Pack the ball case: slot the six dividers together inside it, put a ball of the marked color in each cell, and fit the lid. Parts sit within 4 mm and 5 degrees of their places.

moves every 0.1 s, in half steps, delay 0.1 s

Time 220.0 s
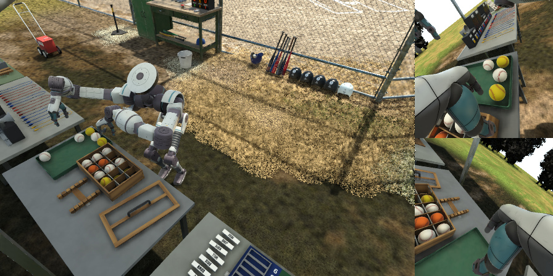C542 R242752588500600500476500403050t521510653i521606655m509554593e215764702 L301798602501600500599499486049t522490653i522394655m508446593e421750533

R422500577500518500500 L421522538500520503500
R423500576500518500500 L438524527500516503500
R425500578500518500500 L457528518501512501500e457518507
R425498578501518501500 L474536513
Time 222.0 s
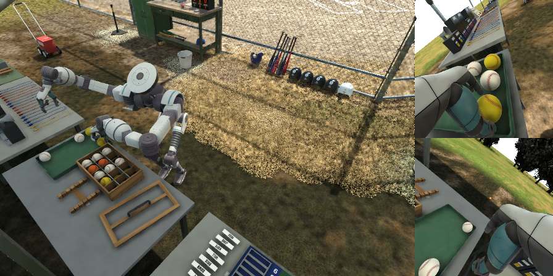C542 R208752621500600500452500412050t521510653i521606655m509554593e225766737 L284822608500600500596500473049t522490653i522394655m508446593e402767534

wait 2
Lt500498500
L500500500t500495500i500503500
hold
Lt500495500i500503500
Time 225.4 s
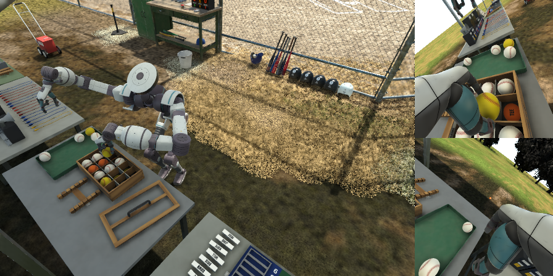C542 R208752621500600500452500412050t521510653i521606655m509554593e225766737 L322798549499600500596501473042t522484653i521397654m509445579e458766533

L557498412e549506512
L556502413
L549508423
L539518437
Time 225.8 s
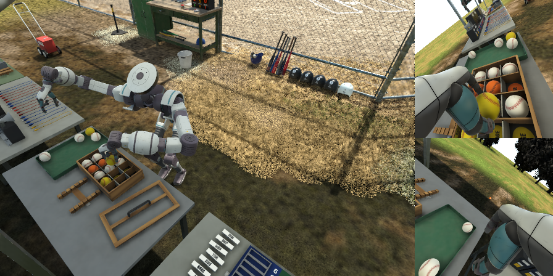C542 R208752621500600500452500412050t521510653i521606655m509554593e225766737 L334798530499600500596501473042t522484653i521397654m509445579e468769535

L527528456
L517536474e511512503
L507526490
hold
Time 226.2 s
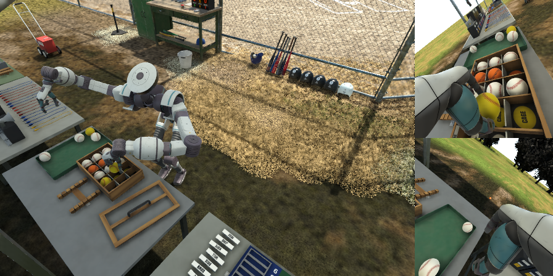C542 R208752621500600500452500412050t521510653i521606655m509554593e225766737 L340805521500600500596500473042t522484653i521397654m509445579e471772536

L500498500
hold
L497500500
L489508500
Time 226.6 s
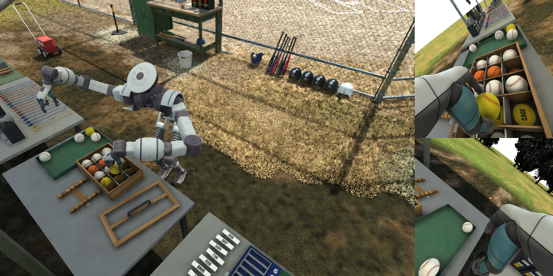C542 R208752621500600500452500412050t521510653i521606655m509554593e225766737 L339805521500600500596500473042t522484653i521397654m509445578e471772536

L483516499
L489524500
L497530500
L500532500
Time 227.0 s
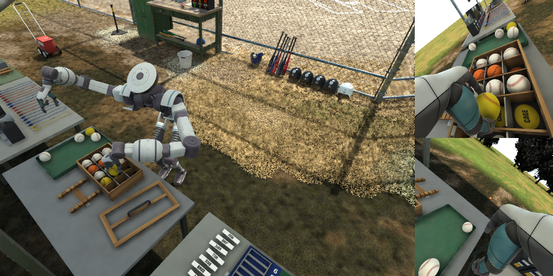C542 R208752621500600500452500412050t521510653i521606655m509554593e225766737 L337810521500600500596500473042t522484653i521397654m509445578e469775536

L500526500
L500514500
hold
hold
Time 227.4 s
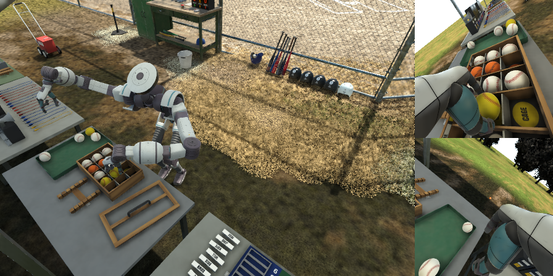C542 R208752621500600500452500412050t521510653i521606655m509554593e225766737 L337814521500600500596500473042t522484653i521397654m509445578e469777536

hold
L501502501t500494500i501506500
Lt499500500i500501500
Lt500501500i500499500
L500494500
L500470500t500502500i500498500m500500502e499480499
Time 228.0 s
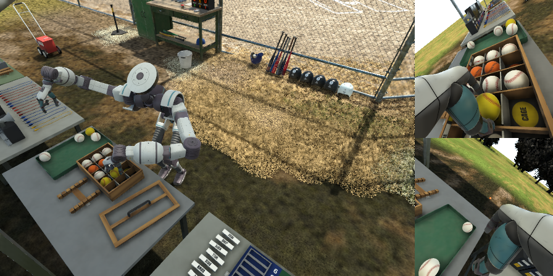C542 R208752621500600500452500412050t521510653i521606655m509554593e225766737 L337814521500600500596500473044t521485653i521397655m509445579e470777536

L495448507t500505500i500496500m500501507e492468497
L477446532t500505500i500497500m500502509e480468494
L456458559i500499500m500501509e466474490
L443478577m500500507e457482488
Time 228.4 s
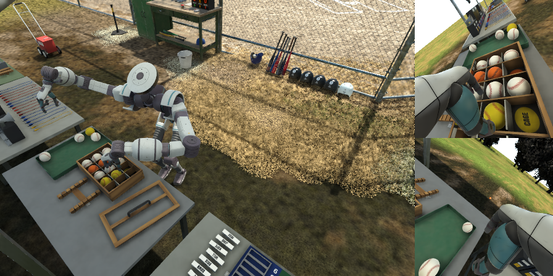C542 R208752621500600500452500412050t521510653i521606655m509554593e225766737 L334804526500600500596500474049t521489653i521394655m509446586e466771535

L436492584m500499505e451486488
L436500586e445488488
L436498586e441486489
L436500586m500500501e437488490
